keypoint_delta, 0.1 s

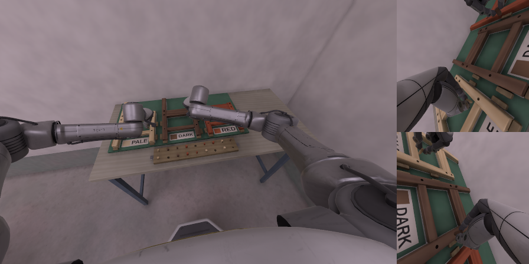R -32 545 606, 24 95 21, -69 2 72, 0, tips 16 38 134, 18 61 136, 7 47 71, -11 46 63. L -294 562 524, -31 95 6, -17 0 -99, 0, tips 17 -39 134, 18 -58 136, 7 -49 68, -11 -47 60. Base. Camera 637, 0 77 64, 100 0 0

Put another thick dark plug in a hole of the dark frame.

R495495555497501501505500496t501508497i501492498m500501498r500500499 L500500500t500491497i501509497m500500500r500500500 B500500500
